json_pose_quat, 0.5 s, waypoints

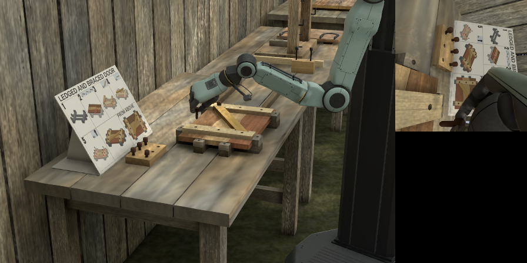R 426 -484 129, -26 -61 -75, 91 -41 1, 1, tips 19 42 148, 21 72 150, 8 53 76, -14 52 68. Base. Camera 2073 911 870, -71 -60 -36, -64 77 -1
{"arm": {"position": [0.426, -0.484, 0.129], "rotation": [0.200, 0.786, 0.505, -0.296], "gripper": 0.001, "thumb": [0.019, 0.042, 0.148], "index": [0.021, 0.072, 0.150], "middle": [0.008, 0.053, 0.076], "ring": [-0.014, 0.052, 0.068]}, "base": [0.000, 0.000, 0.000]}

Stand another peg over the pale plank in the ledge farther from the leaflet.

{"arm": {"position": [0.227, -0.479, 0.135], "rotation": [0.183, 0.781, 0.540, -0.254], "gripper": 0.000, "thumb": [0.022, 0.065, 0.140], "index": [0.025, 0.047, 0.140]}}
